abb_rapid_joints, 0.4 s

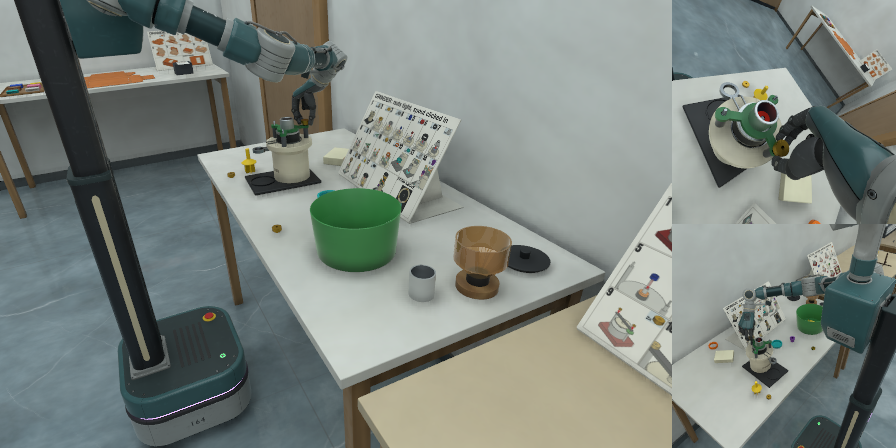R joints 61 13 -73 57 98 -77 -84, 545 52 938, 0 -1 -100, -48 88 0, 23, tips 15 28 125, 24 65 126, 6 65 126, -10 40 66, -22 39 59. Torso joints 844. Base. Camera 29 -1288 1333, 36 80 -48, 90 -43 -4
MoveAbsJ [61.0,13.4,-72.9,57.0,98.0,-76.6,-84.3], vmax, fine, tool0;
g_MoveTo 22.6;
Set_thumb [14.6,27.7,124.9];
Set_index [23.8,65.4,125.5];
Set_middle [6.5,65.2,125.9];
Set_ring [-10.1,40.1,65.9];
Set_little [-21.7,39.5,59.1];
Set_torso [844.1];
Set_base [0.0,0.0,0.0];

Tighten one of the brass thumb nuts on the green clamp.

MoveAbsJ [60.9,15.2,-73.9,59.7,98.3,-73.7,-80.0], vmax, fine, tool0;
g_MoveTo 3.0;
Set_thumb [17.1,48.1,117.8];
Set_index [22.1,55.5,121.9];
Set_middle [5.5,55.9,121.0];
Set_ring [-10.1,40.1,62.9];
Set_little [-20.7,39.5,57.1];
